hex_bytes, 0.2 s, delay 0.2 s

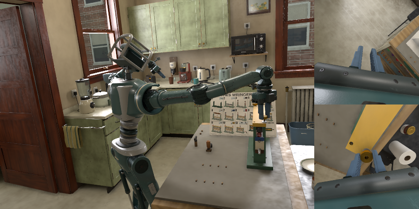R 475 381 1152, 0 100 0, 92 0 40, 29. L 27 269 2134, 62 76 20, 30 0 -95, 20. Base. Camera 655, -2 23 97, 100 10 0

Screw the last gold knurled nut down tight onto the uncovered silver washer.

7FE7FF7F8800800800C44800800800800800800D1B800800800
